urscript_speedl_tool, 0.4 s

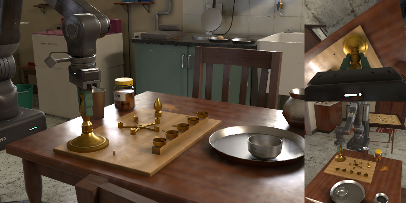R -191 316 1054, -1 100 0, -51 0 86, 30. Base. Camera 1181, -1 27 96, 100 2 0

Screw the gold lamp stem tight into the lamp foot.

speedl(in_tool([0.000, 0.000, 0.000, 0.00, -0.01, 1.11]), a=5)
rq_move(255)
set_base([0.000, 0.000, 0.000])
